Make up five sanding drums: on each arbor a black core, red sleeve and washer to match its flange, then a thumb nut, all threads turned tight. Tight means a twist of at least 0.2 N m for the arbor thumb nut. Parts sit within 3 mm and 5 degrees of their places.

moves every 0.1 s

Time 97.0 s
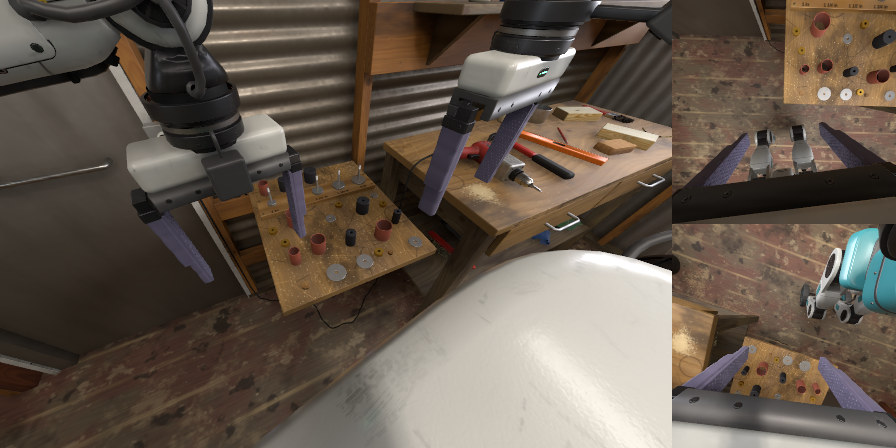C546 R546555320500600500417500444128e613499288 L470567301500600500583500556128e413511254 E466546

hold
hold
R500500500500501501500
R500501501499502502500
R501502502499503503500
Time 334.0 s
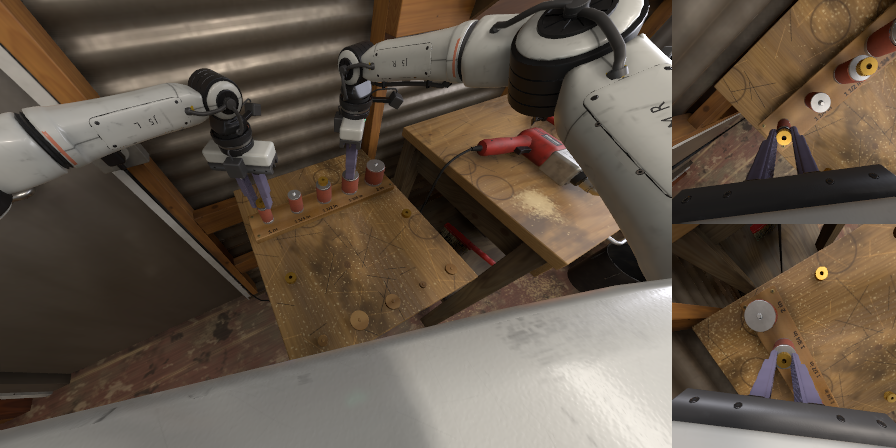C555 R510611372500600500474500404025e556523317 L452612343500600500598500478025e406537284 E488555

R500500500500529500509 L499498500500533500509
R500500500500511500500 L499499500500512500500
hold
L499499500
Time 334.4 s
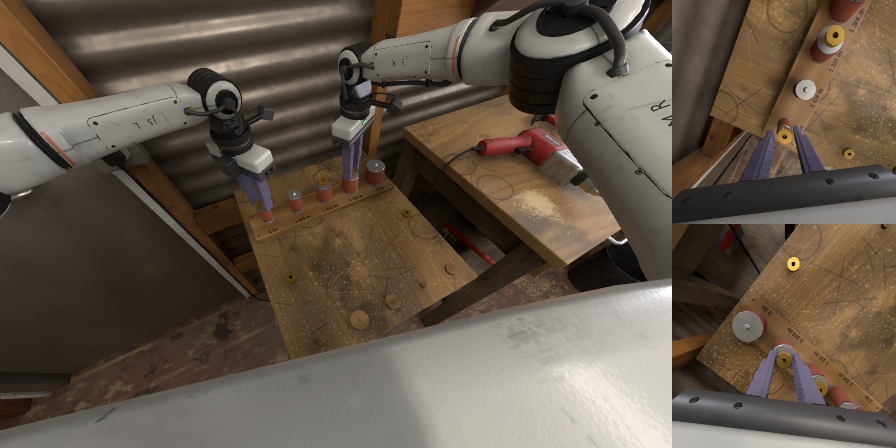C555 R510611372500600500450500414034e556522317 L452611343500600500587500451034e406537284 E488555

hold
R500500500
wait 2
R500490500 L500489500
R500481500500496500505 L500480500500496500505
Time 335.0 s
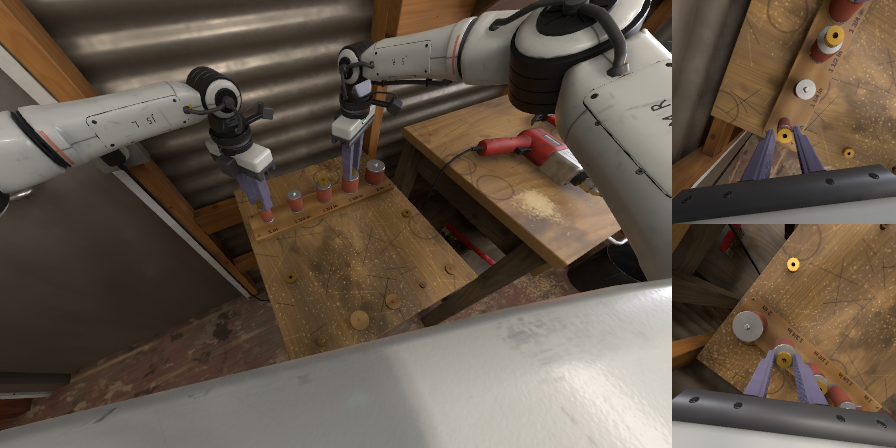C555 R510609372500600500450500414034e556522317 L452610343500600500587500451034e405536284 E488555

R500485500500477500500 L500484500500477500500
R500495500500456500500 L500495500500457500500
R500501500499447500500 L500501500500447500500
R500501500500445500500 L500501500500445500500
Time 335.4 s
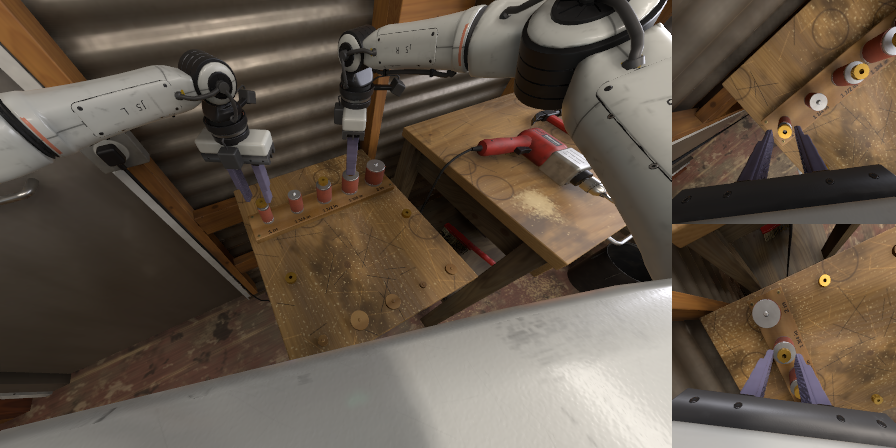C555 R510606372500600500501500400039e557521317 L452606343500600500600500503039e405534284 E488555

R500500500500445500500 L500500500500444500500e501496500
R500500500500445500500 L500500500500445500500
R500500500500445500500 L500500500500445500500
R500500500500445500500 L500500500500445499500
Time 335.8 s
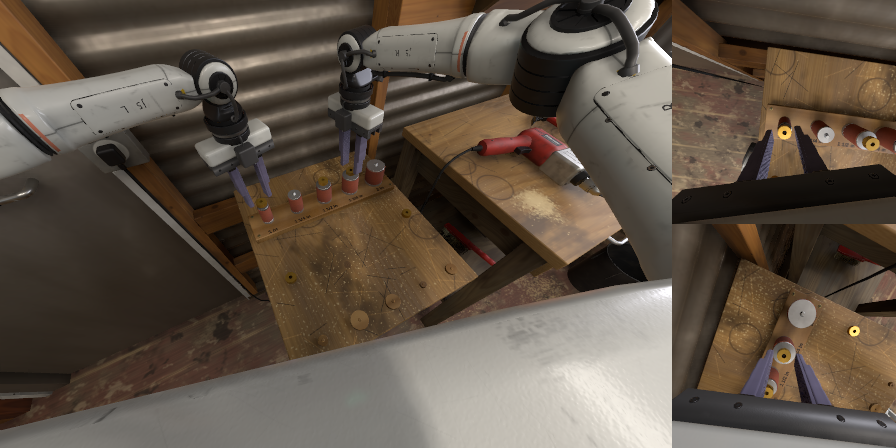C555 R510605372500600500575500434039e558523317 L452606343499600500565500576039e406533284 E488555

R500500500500445501500 L500500500500445499500
R500500501500445501500e502501500 L500500500500445500500
R500500500500445500500 L500500500500444500500
R501499499500448500500 L501499499500448500500
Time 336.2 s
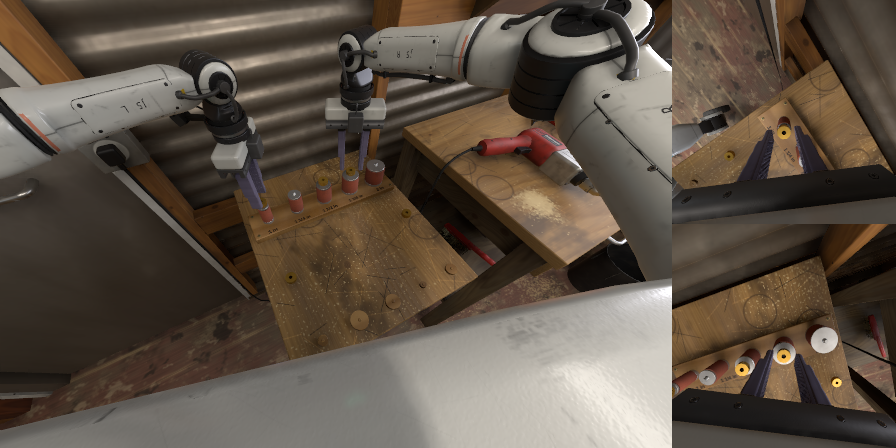C555 R510605372500600500599500510039e559525317 L452606343500600500488500599039e406533284 E488555

R508497495500465500500 L504497492500464500500
R516495492500482500500 L508495484500481500500
R526499487500488500500 L512498476500487500500
R533506482500487500500 L514504471500486500500
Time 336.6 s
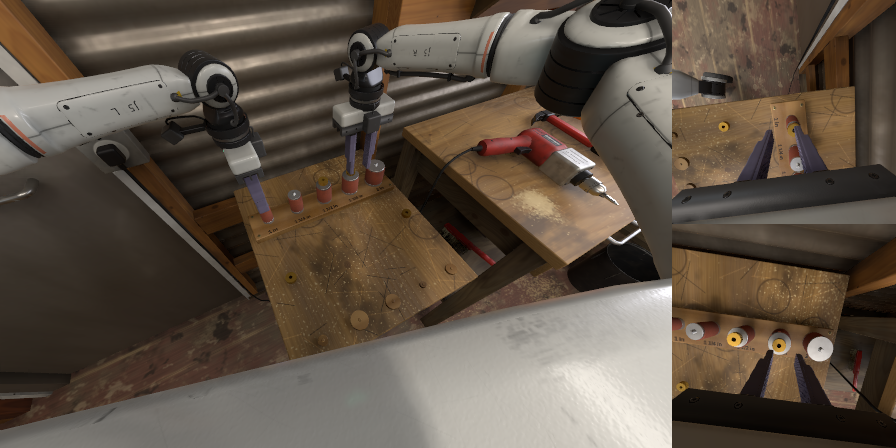C555 R516605369501600500588499547039e568523317 L455604337500600500450500587039e403532283 E488555

R536509481499485501500 L514508470500485500500
R535510481499484500500 L514509471500484500500
R533510482499484500500 L513508472499484500500
R534510482499484500500 L513508473499484500500e497498498
